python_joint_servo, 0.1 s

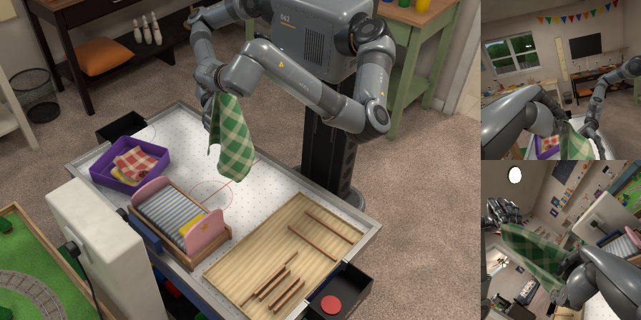R joints 8 64 -35 134 127 -2 18, 440 -13 243, -9 100 1, 100 9 -1, 28, tips 17 25 123, 26 69 125, 6 69 124, -15 69 121. L joints 61 43 -20 96 119 -87 -8, 507 22 432, -42 -35 -84, -18 94 -30, 0, tips 14 -41 124, 24 -52 125, 6 -52 125, -13 -48 121. Torso joints 631. Base. Camera 1137 750 1070, -50 -52 -69, -70 72 -4
right.servo_j([0.141, 1.117, -0.606, 2.339, 2.213, -0.043, 0.315])
right.gripper.move(0.028)
right.move_thumb(0.017, 0.025, 0.123)
right.move_index(0.026, 0.069, 0.125)
right.move_middle(0.006, 0.069, 0.124)
right.move_ring(-0.015, 0.069, 0.121)
left.servo_j([1.061, 0.748, -0.357, 1.669, 2.079, -1.516, -0.146])
left.gripper.move(0.000)
left.move_thumb(0.014, -0.041, 0.124)
left.move_index(0.024, -0.052, 0.125)
left.move_middle(0.006, -0.052, 0.125)
left.move_ring(-0.013, -0.048, 0.121)
torso.move(0.631)
base.move(0.000, 0.000, 0.000)

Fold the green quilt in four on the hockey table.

right.gripper.move(0.021)
right.move_thumb(0.017, 0.029, 0.123)
right.move_index(0.026, 0.064, 0.125)
right.move_middle(0.006, 0.065, 0.124)
right.move_ring(-0.014, 0.063, 0.121)
left.move_thumb(0.020, -0.068, 0.112)
left.move_index(0.023, -0.034, 0.118)
left.move_middle(0.006, -0.044, 0.121)
left.move_ring(-0.012, -0.049, 0.121)
